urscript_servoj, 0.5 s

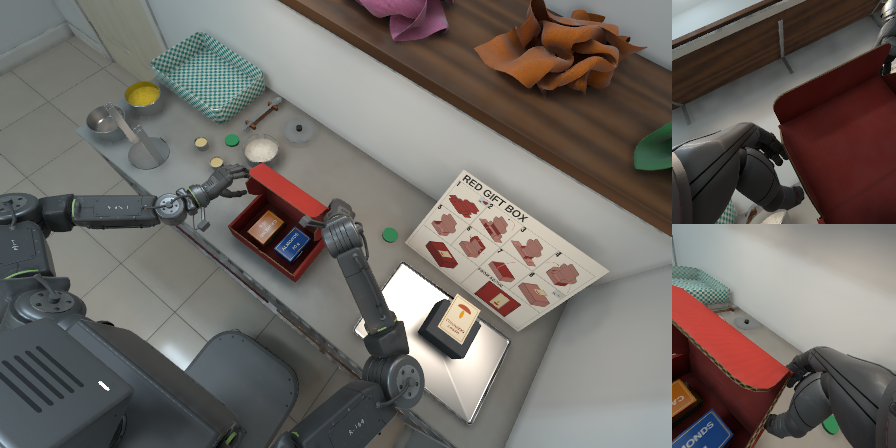R joints 65 28 -61 98 50 -71 58, 581 -14 196, -4 32 -94, 99 16 2, 42, tips 10 12 104, 18 67 105, 3 67 105, -11 67 102, -23 69 92. L joints 34 71 -60 120 -36 -29 118, 545 230 169, 66 -36 -67, -70 3 -71, 35, tips 13 -15 104, 17 -63 105, 3 -64 106, -10 -64 102, -23 -66 92. Torso joints 684. Base. Camera 257 -178 967, 38 16 -91, 55 -83 8
servoj([1.1349, 0.4892, -1.0708, 1.7098, 0.8664, -1.2362, 1.0147]) # right
rq_move(122) # right
set_thumb([0.010, 0.012, 0.104]) # right
set_index([0.018, 0.067, 0.105]) # right
set_middle([0.003, 0.067, 0.105]) # right
set_ring([-0.011, 0.067, 0.102]) # right
set_little([-0.023, 0.069, 0.092]) # right
servoj([0.5871, 1.2445, -1.0387, 2.0907, -0.6313, -0.5111, 2.0639]) # left
rq_move(143) # left
set_thumb([0.013, -0.015, 0.104]) # left
set_index([0.017, -0.063, 0.105]) # left
set_middle([0.003, -0.064, 0.106]) # left
set_ring([-0.010, -0.064, 0.102]) # left
set_little([-0.023, -0.066, 0.092]) # left
set_torso([0.684])
set_base([0.000, 0.000, 0.0000])

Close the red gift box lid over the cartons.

servoj([1.0732, 0.5692, -1.1559, 1.9447, 0.5809, -1.1738, 1.1888]) # right
rq_move(121) # right
set_thumb([0.015, 0.012, 0.104]) # right
set_index([0.017, 0.067, 0.105]) # right
set_middle([0.003, 0.067, 0.106]) # right
servoj([0.5080, 1.2677, -1.0258, 2.1310, -0.7357, -0.5361, 2.1401]) # left
set_thumb([0.012, -0.016, 0.105]) # left
set_index([0.018, -0.063, 0.105]) # left
set_little([-0.024, -0.066, 0.092]) # left
set_base([0.000, 0.000, -0.0002])
